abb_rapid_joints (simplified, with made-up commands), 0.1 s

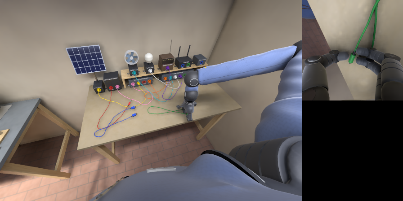R joints 100 63 -125 134 -78 -19 172, 487 -418 853, 2 -19 -98, 98 -21 6, 18, tips 0 -21 157, 15 18 158, -15 20 159. Torso joints 734. Base. Head -15 49. Camera 130 -28 1546, 63 -16 -76, -26 -97 0
MoveAbsJ [100.3,62.9,-124.7,134.1,-78.1,-19.3,172.4], v10, fine, tool0;
g_MoveTo 17.7;
Set_thumb [0.0,-21.0,157.4];
Set_index [15.2,18.3,158.1];
Set_middle [-15.2,20.2,159.4];
Set_torso [734.0];
Set_base [0.0,0.0,0.0];
Set_head [-14.9,49.0];

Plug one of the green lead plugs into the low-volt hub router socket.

MoveAbsJ [100.2,62.9,-124.7,134.0,-78.1,-19.4,172.2], v10, fine, tool0;
g_MoveTo 22.2;
Set_thumb [0.0,-22.7,158.5];
Set_index [15.2,23.3,161.1];
Set_middle [-15.2,20.9,159.5];
